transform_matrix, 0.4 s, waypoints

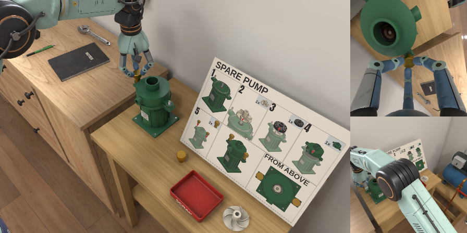R 580 219 962, -1 0 -100, -66 75 1, 21, tips 0 -19 145, 17 10 145, -15 7 143. Camera 274 -511 1625, 34 56 -75, 84 -54 -2
matrix: -0.747 -0.665 -0.006 0.580 -0.665 0.747 0.005 0.219 0.001 0.008 -1.000 0.962; gripper: 0.021; thumb: 0.000 -0.019 0.145; index: 0.017 0.010 0.145; middle: -0.015 0.007 0.143

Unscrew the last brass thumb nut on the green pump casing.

matrix: -0.046 -0.999 -0.007 0.580 -0.999 0.046 -0.003 0.218 0.003 0.007 -1.000 0.957; gripper: 0.017; thumb: 0.000 -0.017 0.145; index: 0.015 0.009 0.145; middle: -0.013 0.008 0.144
